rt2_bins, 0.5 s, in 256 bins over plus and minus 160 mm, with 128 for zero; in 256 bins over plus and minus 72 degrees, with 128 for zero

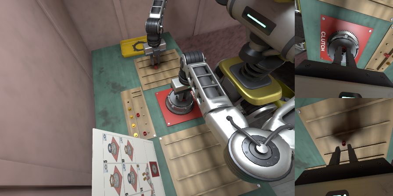R 352 -267 57, -1 -1 -100, -100 0 1, 24. L 310 24 84, 0 0 -100, 100 0 0, 14. Base. Camera 505 312 599, -7 -54 -84, -96 26 -9

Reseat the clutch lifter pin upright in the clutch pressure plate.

0 124 142 131 128 128 127 226 122 138 148 128 128 128 237 128 128 128
